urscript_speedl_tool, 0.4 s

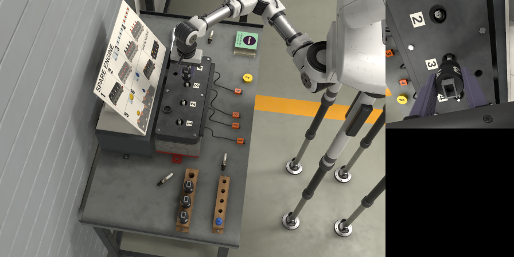R -26 1438 1044, -1 100 -1, -99 -1 16, 35. Base. Camera 1681, 0 87 48, 100 0 0

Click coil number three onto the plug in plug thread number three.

speedl(in_tool([-0.001, -0.003, 0.062, 0.00, 0.00, 0.00]), a=5)
rq_move(255)
set_base([0.000, 0.000, 0.000])
